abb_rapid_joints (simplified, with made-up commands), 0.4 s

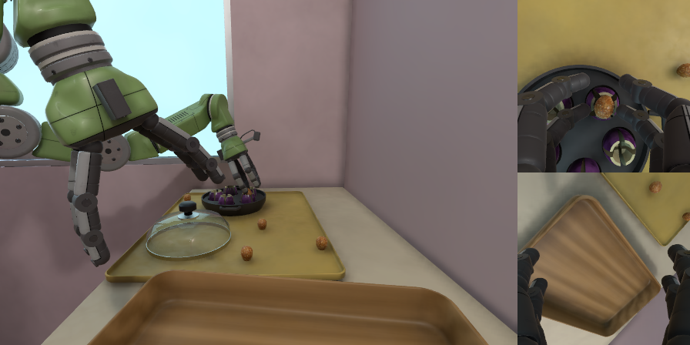R joints -9 -45 90 93 117 156 95, 425 -123 177, 35 13 -93, 80 47 37, 126, tips 18 -74 147, 18 74 147, -18 74 147, -18 -74 147. L joints 23 8 53 54 159 123 -165, 617 329 79, 38 -23 -90, -30 -95 11, 29, tips 18 23 147, 18 -22 147, -18 -23 147, -18 22 147. Torso joints 636. Base. Camera 476 -438 272, 21 96 -20, 98 -21 -2
T_ROB_R: MoveAbsJ [-9.2,-44.8,89.8,92.5,117.5,156.1,95.0], v10, fine, tool0;
T_ROB_R: g_MoveTo 126.1;
T_ROB_R: Set_thumb [18.4,-73.8,146.7];
T_ROB_R: Set_index [18.4,73.7,146.7];
T_ROB_R: Set_middle [-18.4,73.7,146.7];
T_ROB_R: Set_ring [-18.4,-73.6,146.7];
T_ROB_L: MoveAbsJ [23.1,8.1,53.3,54.2,158.8,122.6,-165.3], v10, fine, tool0;
T_ROB_L: g_MoveTo 29.0;
T_ROB_L: Set_thumb [18.4,22.8,146.8];
T_ROB_L: Set_index [18.4,-22.2,146.6];
T_ROB_L: Set_middle [-18.4,-22.5,146.6];
T_ROB_L: Set_ring [-18.4,22.3,146.6];
Set_torso [636.0];
Set_base [0.0,0.0,0.0];

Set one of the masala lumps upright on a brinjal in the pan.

T_ROB_L: MoveAbsJ [23.4,8.3,53.0,53.8,159.8,122.5,-166.9], v10, fine, tool0;
T_ROB_L: g_MoveTo 27.9;
T_ROB_L: Set_thumb [18.4,21.3,146.8];
T_ROB_L: Set_index [18.4,-20.7,146.6];
T_ROB_L: Set_middle [-18.4,-21.0,146.7];
T_ROB_L: Set_ring [-18.4,20.9,146.6];
